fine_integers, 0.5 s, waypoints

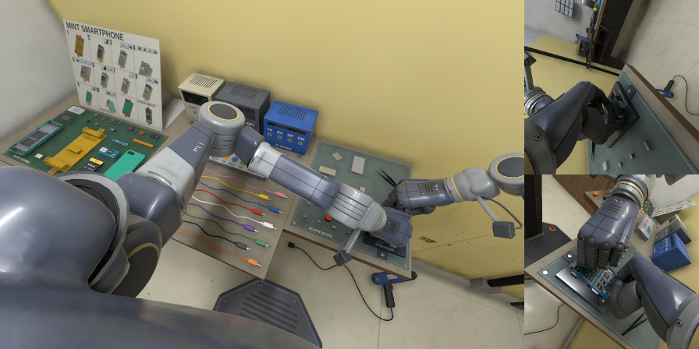R 449 -225 37, 0 0 -100, -16 99 0, 0, tips 21 44 81, 18 48 125, 6 44 75, -10 40 66, -23 38 59. L 393 -197 23, 46 -12 -88, 11 99 -8, 0, tips 17 -39 106, 19 -51 107, 6 -44 68, -10 -41 61, -21 -40 55. Base. Camera 100 25 567, 52 21 -83, 37 -93 0
44919,-22478,3666,-2554,31265,37,0,2111,4361,8055,1757,4766,12452,594,4351,7463,-998,3996,6627,-2252,3839,5936,39318,-19730,2254,1184,26513,-1411,0,1711,-3939,10591,1928,-5103,10713,628,-4371,6836,-1028,-4073,6067,-2145,-4032,5522,0,0,0

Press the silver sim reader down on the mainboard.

44958,-23109,3666,-1472,31369,81,0,2107,4371,8059,1679,4800,12500,599,4402,7475,-985,3976,6650,-2191,3832,6026,39380,-19823,2263,1183,26513,-1411,8,2111,-5939,9191,2428,-3304,9315,628,-4371,6736,-957,-4029,6124,-2145,-4032,5422,-9,0,-1
